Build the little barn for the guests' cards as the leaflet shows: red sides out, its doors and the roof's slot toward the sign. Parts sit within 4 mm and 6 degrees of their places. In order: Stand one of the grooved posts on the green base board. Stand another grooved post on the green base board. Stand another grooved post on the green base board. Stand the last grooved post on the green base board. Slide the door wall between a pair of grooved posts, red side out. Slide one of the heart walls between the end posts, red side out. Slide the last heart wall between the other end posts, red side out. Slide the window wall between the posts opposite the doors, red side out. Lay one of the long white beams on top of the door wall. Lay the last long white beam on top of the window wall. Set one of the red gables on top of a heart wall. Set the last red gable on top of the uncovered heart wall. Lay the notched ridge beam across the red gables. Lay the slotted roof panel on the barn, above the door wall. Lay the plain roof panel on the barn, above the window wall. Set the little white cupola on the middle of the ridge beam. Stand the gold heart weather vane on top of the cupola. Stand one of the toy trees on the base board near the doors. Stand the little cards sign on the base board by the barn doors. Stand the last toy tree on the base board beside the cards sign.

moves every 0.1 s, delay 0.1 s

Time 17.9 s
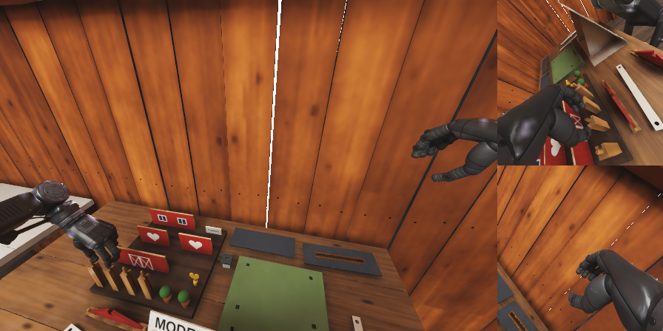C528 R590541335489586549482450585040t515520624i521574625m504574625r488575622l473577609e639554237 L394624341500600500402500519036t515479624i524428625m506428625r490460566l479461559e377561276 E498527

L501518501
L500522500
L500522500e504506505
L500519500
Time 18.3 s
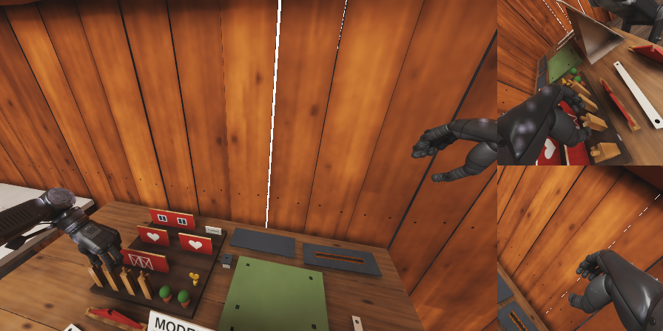C528 R590541335489587549482450585040t515520624i521574625m504574625r488575622l473577609e639554237 L395630342500600499402500521036t515479624i524428625m506428625r490460566l479461559e379564278 E498527

L500513500
L500507499
hold
hold
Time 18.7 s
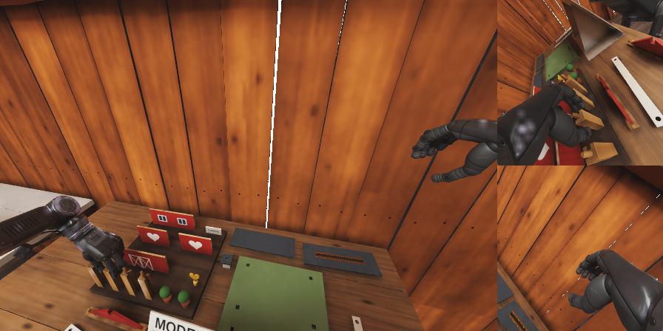C528 R590541335489587549482450585040t515520624i521574625m504574625r488575622l473577609e639554237 L395637342500600499402500521036t515479624i524428625m506428625r490460566l479461559e380566279 E498527

hold
Lt500492501i498504501m498504501
Lt500490500i499508498m498508497
Lt501489500i499508498m498508497
Lt502487498i499508498m500508497
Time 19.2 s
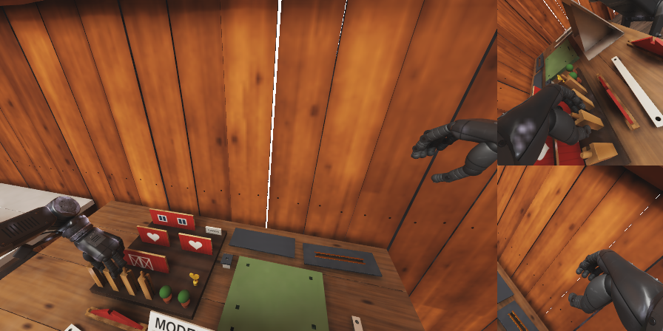C528 R590541335489587549482450585040t515520624i521574625m504574625r488575622l473577609e639554237 L395637342500600500402500521023t515472625i522433625m504433624r490460566l479461559e380566279 E498527

Lt502487498i499507498m500506498
Lt502484496m500506498
Lt501484496m500506498
Lt500484496
